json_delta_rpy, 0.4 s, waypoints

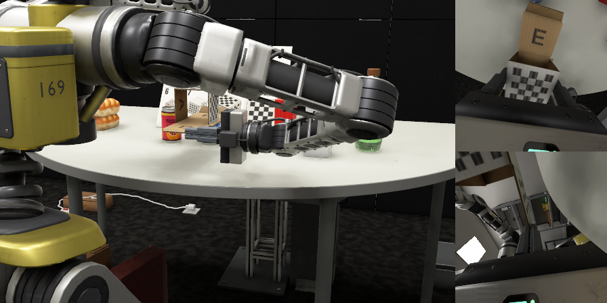R 342 -42 103, -25 97 0, -2 0 -100, 2. L 479 28 176, 0 0 -100, 25 -97 0, 86. Base. Camera -557 -648 338, 84 48 -25, 50 -87 1

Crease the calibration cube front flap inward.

{"right": {"position": {"x": 4.0, "y": 1.1, "z": 11.1}, "rotation": {"roll": -10.3, "pitch": 35.2, "yaw": -3.3}, "grip": 0.00}, "left": {"position": {"x": -0.1, "y": 0.1, "z": -0.1}, "rotation": {"roll": 0.1, "pitch": 0.0, "yaw": 0.0}, "grip": 0.55}, "base": {"forward": -0.1, "left": 0.0, "turn_left": 0.0}}
